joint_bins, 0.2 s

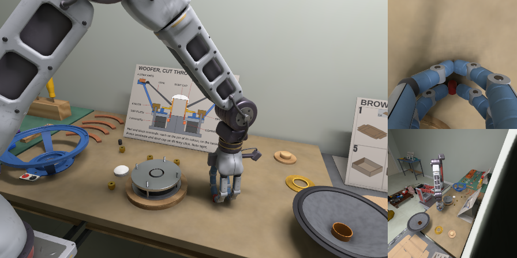R joints 51 34 106 0 41 100, 648 -413 24, -1 2 -100, -87 -49 0, 0, tips 18 -4 146, 18 8 147, -18 12 146, -18 -13 146. Torso joints 330. Base. Camera 108 -455 488, 87 21 -45, 26 -96 5

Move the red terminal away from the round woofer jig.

128 128 128 128 128 128 0 128 125 129 128 131 128 128 130 128 128 126 129 128 128 128 128
